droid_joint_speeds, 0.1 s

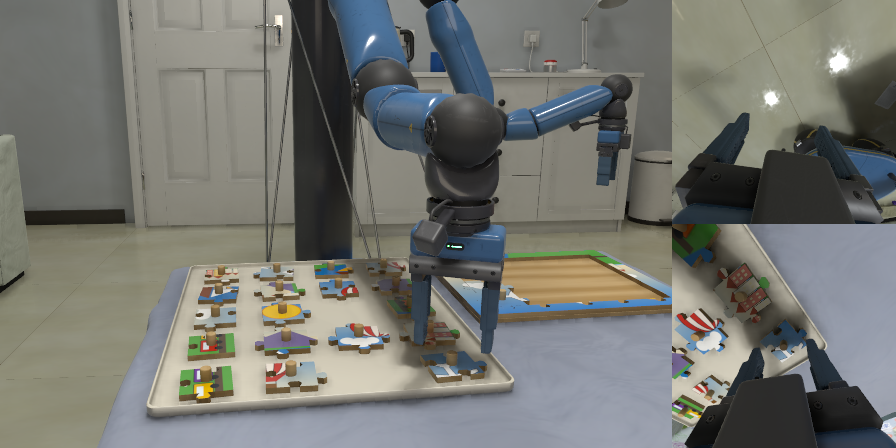R joints 48 43 48 0 -91 -151, 481 -653 47, 0 0 -100, 97 23 0, 62. L joints 28 17 96 0 -113 -28, 473 428 72, 0 0 -100, 0 -100 0, 94. Torso joints 327. Base. Camera 698 -1242 322, -52 82 -24, 85 53 0

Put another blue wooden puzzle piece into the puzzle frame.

[0.01, 0.03, -0.30, 0.00, 0.27, -0.01, 0.77, 0.00, 0.00, 0.00, 0.00, 0.00, 0.00, 0.00, 0.000, 0.000, 0.000, 0.00]
